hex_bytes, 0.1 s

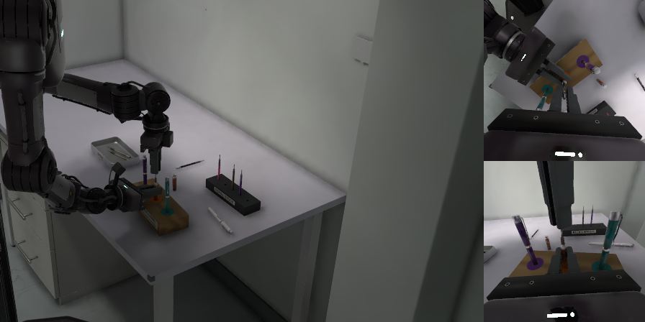R -185 923 1478, 71 21 67, 69 0 -72, 10. L -185 853 1478, 0 100 0, 20 0 98, 9. Base. Camera 998, 3 48 87, 100 -6 0

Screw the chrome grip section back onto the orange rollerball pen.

800800800800800800FED801800821800800800FFF800800800
